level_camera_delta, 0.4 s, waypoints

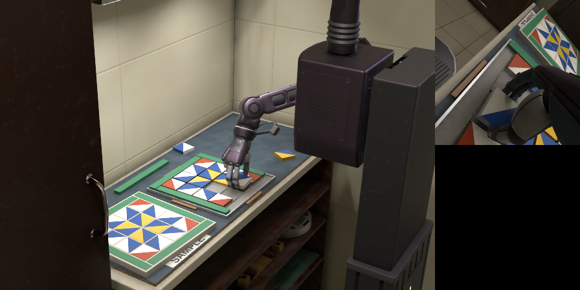R 71 891 1651, 7 99 11, -54 13 -83, 43, tips 13 11 104, 20 67 105, 5 67 105, -9 36 47, -18 35 42. Base. Camera 933, 0 43 90, 100 -1 0

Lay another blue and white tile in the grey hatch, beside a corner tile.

R500509500501500502485t501517497i499492499m500491498r500500500l500500500 B500500500
